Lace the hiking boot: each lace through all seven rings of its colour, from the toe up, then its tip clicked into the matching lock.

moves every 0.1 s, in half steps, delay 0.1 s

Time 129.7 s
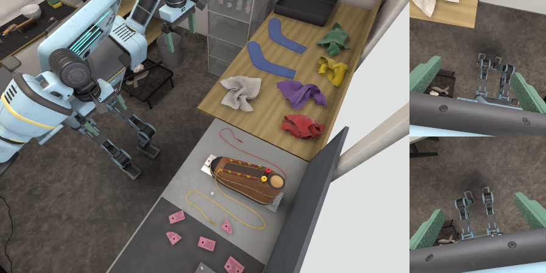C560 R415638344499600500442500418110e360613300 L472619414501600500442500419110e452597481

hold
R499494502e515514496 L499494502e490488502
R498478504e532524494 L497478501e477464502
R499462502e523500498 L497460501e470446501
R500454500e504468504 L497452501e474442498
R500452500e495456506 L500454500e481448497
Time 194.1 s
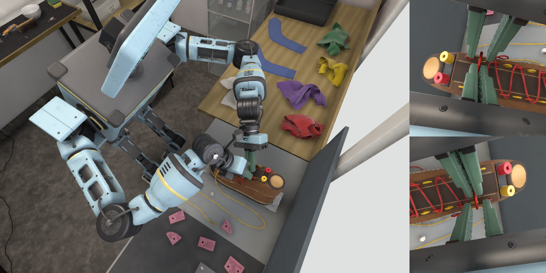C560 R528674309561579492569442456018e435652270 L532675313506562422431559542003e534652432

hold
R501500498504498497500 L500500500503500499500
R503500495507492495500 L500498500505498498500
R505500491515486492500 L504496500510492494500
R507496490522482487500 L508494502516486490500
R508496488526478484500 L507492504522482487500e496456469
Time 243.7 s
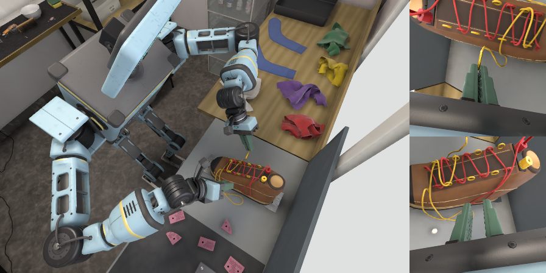C560 R513679302573563528568441456018e404654255 L534679336537579451431559543003e534636437

R512506513e514500503 L449502416e476496405
R515506514 L453502425500500500500e477496417
R513504513 L464500443
R510508512 L476506463
R509504509 L489502481
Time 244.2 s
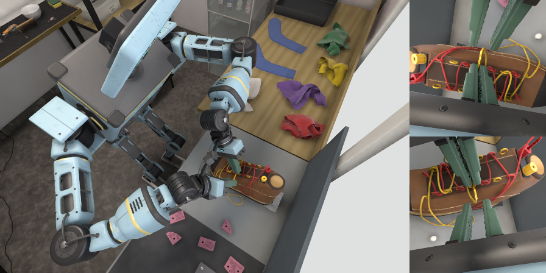C560 R516680306573563528568441456018e407654256 L520680314537579451431559543003e529635413

R506502505 L496500494
hold
hold
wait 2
R500502500497500501500
R499502497496502503500
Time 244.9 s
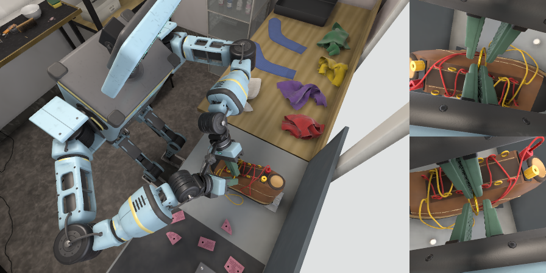C560 R517681307573563528568441456018e409654257 L519681312537579451431559543003e528636410

R499502497
hold
R500502500500500500482
R500500500
hold
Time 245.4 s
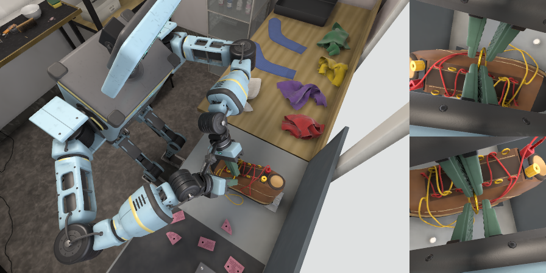C560 R517681306572564526568441457008e409654257 L519681313537579451431559543003e528636411

hold
L500500500500500500514
hold
hold
hold
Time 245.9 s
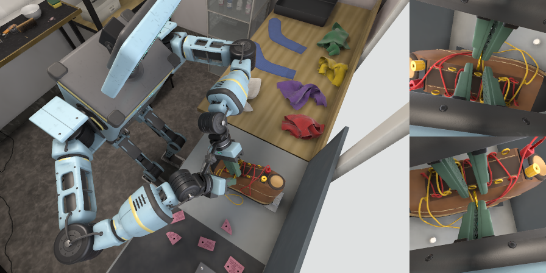C560 R517681306572564527568441457003e409654257 L519681313537579451431559542017e528636411

hold
L503500504
L505502512
R502504501 L508504520
R504506502 L512504524
R506510501501500498500 L512506520
R508514502503498499500 L510510512
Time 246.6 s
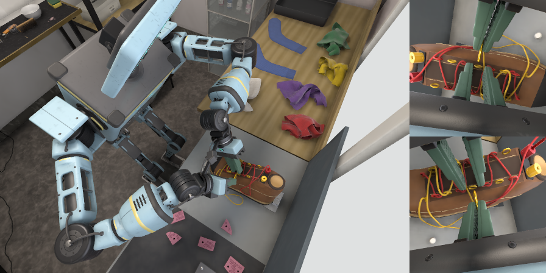C560 R517682306572564527568441457003e410654257 L521681316537579451431559542017e529636414

R506514501503498499500 L510514503
R506512501 L511514496
R504510500 L507512495
R504506502500498500500 L504506497
R502502501
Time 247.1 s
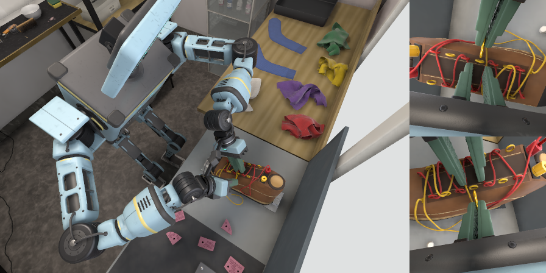C560 R519685307572563528568441456003e411657257 L524684317537579451431559542017e530638416

L500500500
hold
hold
R501500498500502500500
L498500499
R503500504
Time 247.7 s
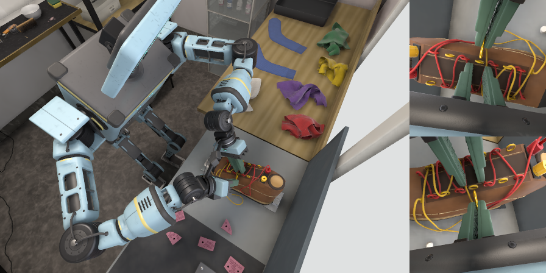C560 R520685307572563528568441456003e411657257 L524685317537579451431559542017e530638416

R504498509
R507498513
R507496517
R506496514
R504498509
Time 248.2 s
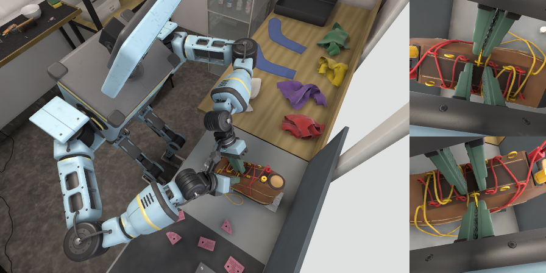C560 R521685310572563528568441456003e413657258 L524685317537579451431559542017e530638416

R503500504
R501500503
hold
L500500500500500500483
hold
hold
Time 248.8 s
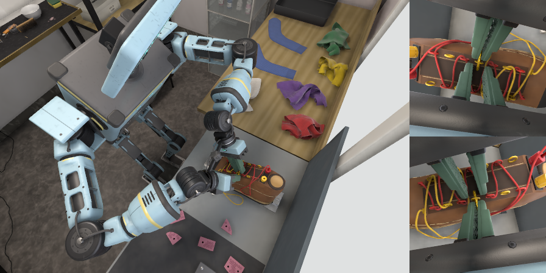C560 R522685311572563528568441456003e414657259 L524684317537579451431559542015e530638416

L500502500
R501500498500500500515
hold
hold
hold
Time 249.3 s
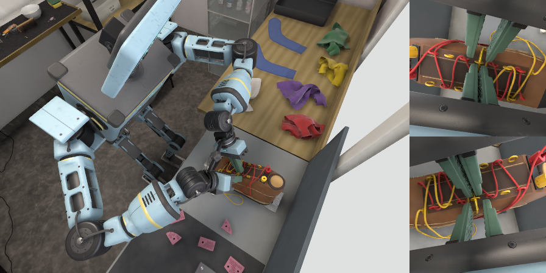C560 R522685311572563528568441456018e414657259 L524685317537579451431559542003e530638416

R499498502
R496494503 L503498504
R491488504 L505496507
R487480507 L507494513
R490480511 L508492520
R497486514 L508486524
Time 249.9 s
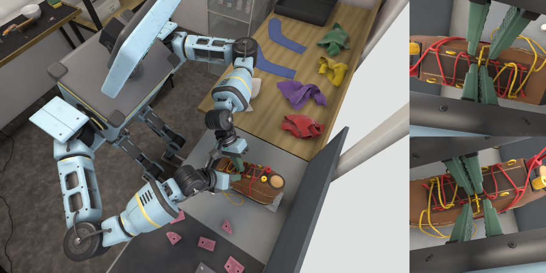C560 R520682312572563528568441456018e414656258 L525684318537579451431559543003e531638417

R507492517504498497500 L510486525
R515494523504496496500 L512488524
R520498526504496497500 L512494520
R521500524504496497500e522500509 L508496515e500492518
R517502520504496497500 L504498509
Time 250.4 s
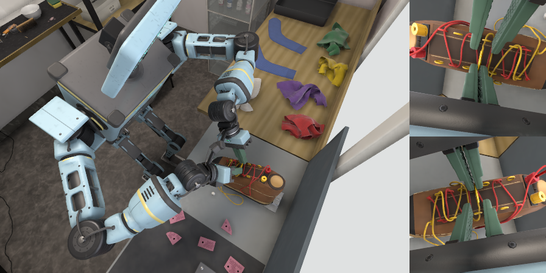C560 R522680317573561531568441456018e417656260 L527681325537579451431559542003e532637424

R513504509504498497500 L503498504
R512508504503498499500
R507508499
R503506499
hold
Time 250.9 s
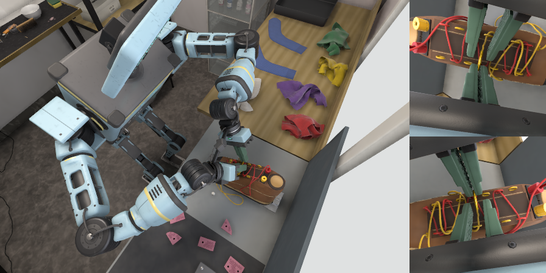C560 R526681320573559534568441457018e420657261 L528681326537579451431559542003e532636425

R500502500
hold
hold
R500500500497502501500
R501502498496504503482
hold
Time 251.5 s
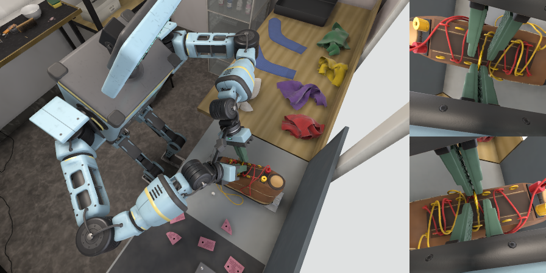C560 R526681319573559534568441457018e420657261 L528681326537579451431559542003e532636425

hold
hold
L500500500500500500514
hold
hold
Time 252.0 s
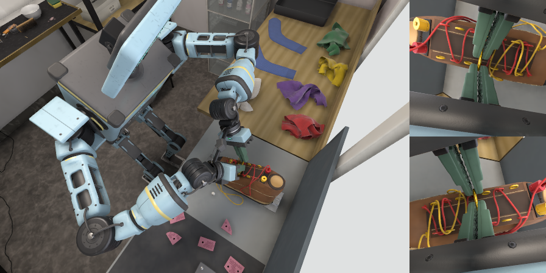C560 R526682319573561532568441456003e421657262 L528681326537579451431559542011e532636425

hold
hold
L502500501496504503500
R498498499496502503500 L504498500490508506500
R499496497490508506500 L509498500484514510500
R501492494484514510500 L512498499478520513500
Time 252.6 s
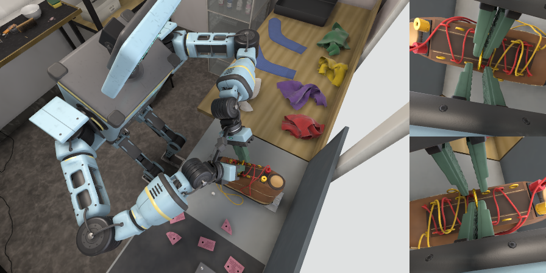C560 R526682319573561531568441456003e421656262 L529681326534578447431559542017e533637428

R502490492478520513500 L514498498474522516500
R503488490474524516500 L514496498474520516500
R503488490474524516500 L514500498478518513500
R501490489474522516500 L513502497482514509500
R503500490480516512500 L512508495490508506500
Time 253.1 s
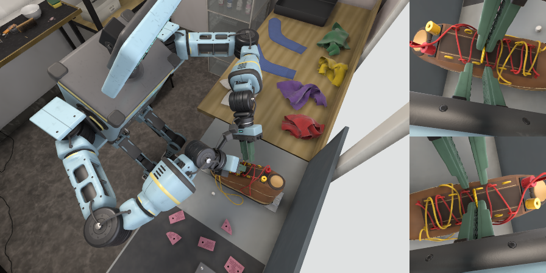C560 R526679317567574505568442456003e430648266 L532680325513567427431559542017e535646442

R506506492487510509500 L510512494
R508508493494506504500 L504510496
R506506496 L501506498
R503504499
R500502500
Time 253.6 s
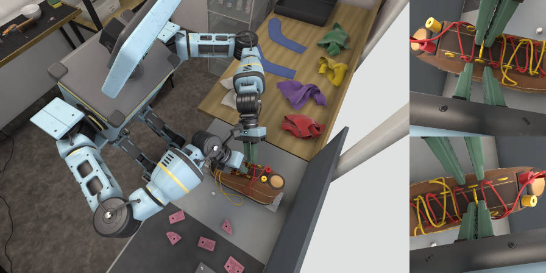C560 R528680315561579491568442456003e436644270 L534682324508564424431559542017e535649443

hold
hold
hold
R503500504e504490504
R505502507e506492505 L499500497
R509502513499500502500
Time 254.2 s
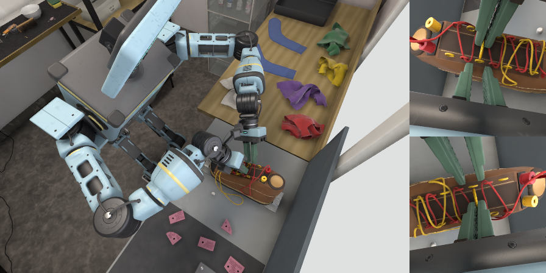C560 R528681316561579491568442456003e436644271 L534682324508564424431559542017e535649443

R512504515 L500500500
R512502515
R507502508
R503500504
hold
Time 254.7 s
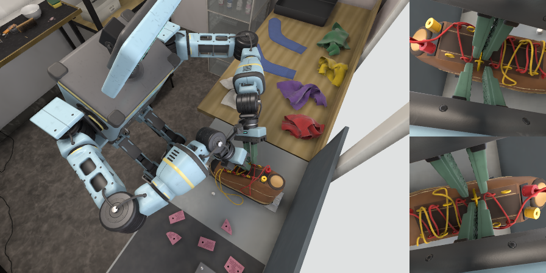C560 R531681319561579491569442456003e439644273 L534682324508564424431559542017e535649443

L500500500500500500483
hold
hold
hold
R500500500500500500515
